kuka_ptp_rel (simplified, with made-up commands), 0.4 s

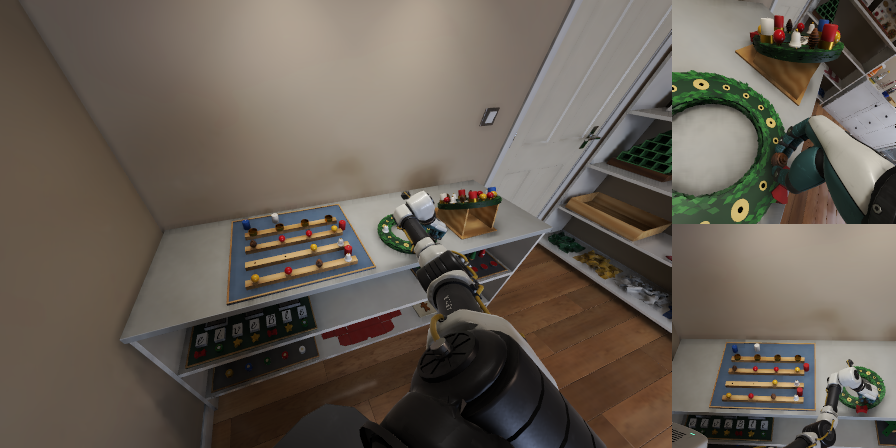R joints 28 53 43 10 -77 81, 320 -780 870, 1 3 -100, -35 -94 -3, 17, tips 15 29 124, 24 61 125, 6 61 125, -10 43 56, -22 42 51. Torso joints 359. Base. Camera 70 -64 1473, 58 -52 -63, -66 -75 2

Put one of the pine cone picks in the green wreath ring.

PTP_REL {A1 0.31, A2 0.13, A3 -0.03, A4 -0.04, A5 -0.21, A6 -0.23}
GRIP(22.0)
SET_thumb({thumb_x -1.1, thumb_y -19.4, thumb_z 5.1})
SET_index({index_x 1.4, index_y 10.8, index_z 2.4})
SET_middle({middle_x 0.5, middle_y 10.8, middle_z 2.7})
